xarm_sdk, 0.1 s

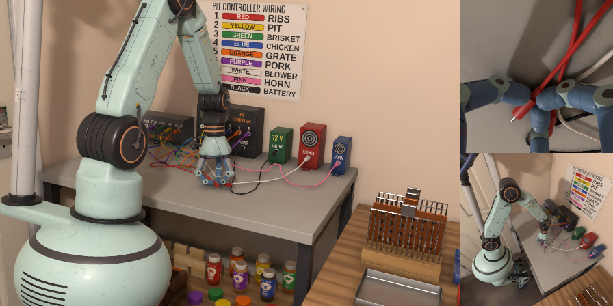R 341 -76 1, -11 -11 -99, 72 -69 0, 6, tips 0 -15 132, 6 5 131, -6 7 130. Base. Camera -880 -664 529, 87 39 -30, 42 -91 4
arm.set_servo_cartesian([341.3, -76.4, 1.1, -180.0, 9.0, 46.2])
arm.set_gripper_position(34)
arm.move_thumb(0.0, -14.9, 131.6)
arm.move_index(6.4, 5.2, 130.7)
arm.move_middle(-5.7, 7.5, 130.3)
base.move(0.0, 0.0, 0.0)

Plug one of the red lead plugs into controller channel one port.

arm.set_servo_cartesian([341.3, -76.4, 5.1, -180.0, 9.1, 46.2])
arm.set_gripper_position(0)
arm.move_thumb(0.0, -5.9, 126.6)
arm.move_index(-2.6, -1.8, 123.7)
arm.move_middle(0.3, -0.5, 124.3)
base.move(0.1, 0.0, 0.0)
